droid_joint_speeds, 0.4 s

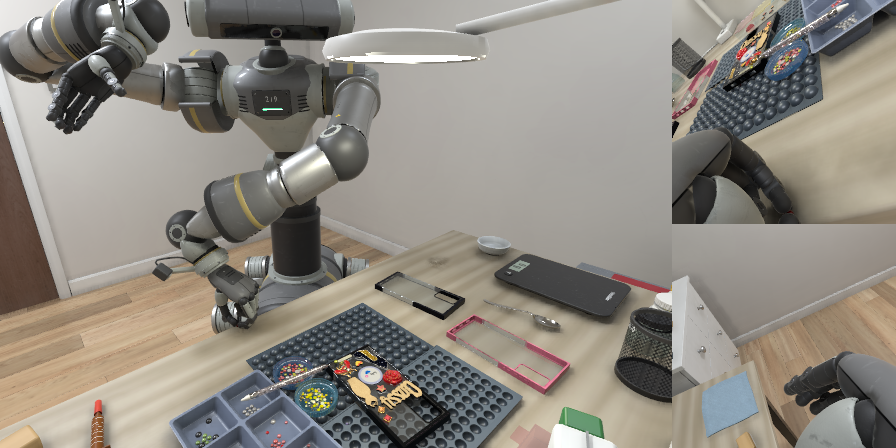R joints 132 54 -85 133 -116 102 -4, 602 -175 391, 71 38 -59, 20 -92 -35, 81, tips 13 -10 103, 18 89 104, 3 90 105, -11 90 102, -24 88 86. L joints 98 2 -113 84 -117 103 -20, 569 -7 -2, 1 3 -100, -33 -94 -4, 0, tips 15 -30 90, 16 -45 92, 6 -37 59, -8 -35 52, -18 -34 47. Torso joints 175. Camera 1122 216 412, -93 -7 -35, -7 100 -1

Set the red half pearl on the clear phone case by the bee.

[0.00, 0.00, 0.00, 0.00, 0.00, 0.00, 0.00, 0.00, 0.000, 0.000, 0.000, 0.000, 0.000, 0.000, 0.000, 0.000, 0.000, 0.000, 0.000, 0.000, 0.000, 0.000, 0.000, 0.17, 0.10, -0.25, 0.41, -0.39, -0.33, -0.46, 1.00, 0.000, 0.000, 0.000, 0.000, 0.000, 0.000, 0.000, 0.000, 0.000, 0.000, 0.000, 0.000, 0.000, 0.000, 0.000, 0.000]
